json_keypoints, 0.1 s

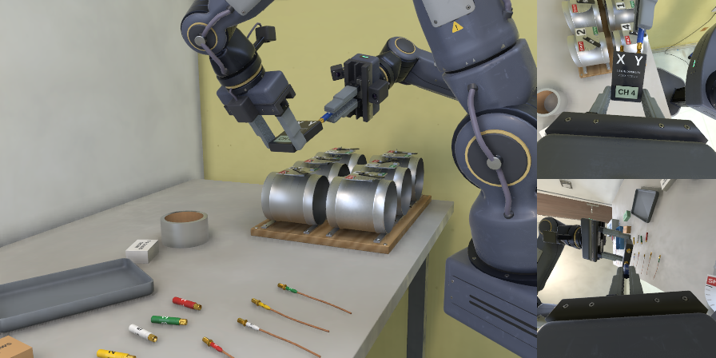R 418 231 253, -36 85 -38, 33 -26 -91, 9. L 389 340 217, 18 -57 -80, -93 -37 6, 53. Camera -397 713 342, 90 -39 -21, -41 -91 -3
{"right": {"points": [461.9, 128.5, 298.4, 413.8, 234.6, 266.2, 423.2, 227.1, 240.3]}, "left": {"points": [366.9, 408.9, 312.7, 354.9, 326.7, 218.7, 422.5, 354.0, 214.6]}}

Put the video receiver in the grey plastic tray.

{"right": {"points": [462.5, 128.8, 298.1, 419.2, 235.3, 262.4, 418.7, 227.1, 244.2]}, "left": {"points": [366.9, 409.1, 312.9, 359.5, 328.7, 218.7, 417.9, 352.3, 215.1]}}
